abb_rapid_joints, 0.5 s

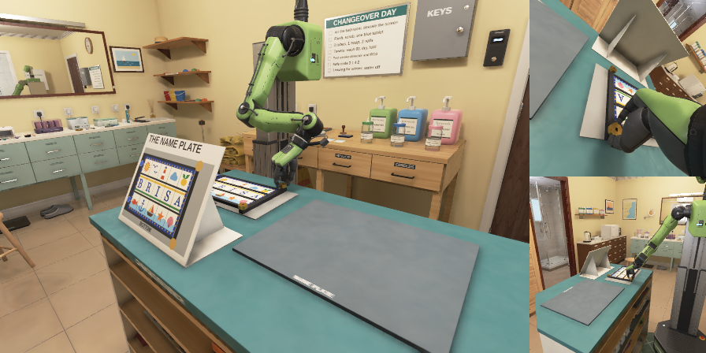R joints -8 34 99 -111 106, 296 -446 37, -14 3 -99, -34 -94 2, 11, tips 16 30 124, 15 67 125, 7 45 64, -10 43 57. Torso joints 873. Base. Camera 871 -1152 367, -65 69 -32, 74 68 -3
MoveAbsJ [-8.2,33.6,99.5,-110.7,106.1], vmax, fine, tool0;
g_MoveTo 10.8;
Set_thumb [15.6,29.9,124.3];
Set_index [15.2,66.9,124.9];
Set_middle [6.5,44.6,63.9];
Set_ring [-10.5,42.5,57.3];
Set_torso [872.6];
Set_base [0.0,0.0,0.0];

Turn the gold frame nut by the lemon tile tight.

MoveAbsJ [-8.3,33.7,99.6,-111.2,106.3], vmax, fine, tool0;
g_MoveTo 11.7;
Set_thumb [16.4,28.1,124.2];
Set_index [15.6,67.6,125.2];
Set_middle [6.5,44.6,62.9];
Set_ring [-10.5,42.3,55.6];
